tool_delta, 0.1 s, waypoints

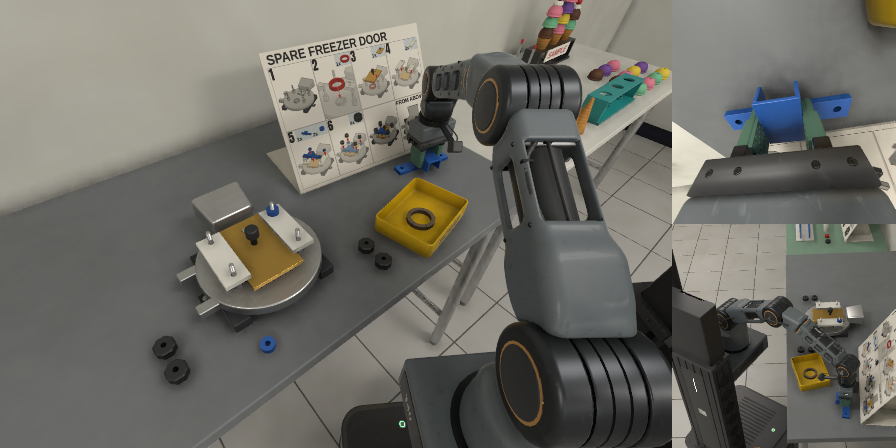R 230 503 732, 1 100 1, -88 1 -47, 40. Base. Camera 529, 1 71 70, 100 -2 0

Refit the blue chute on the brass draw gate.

R505513478499500499490 B500500500
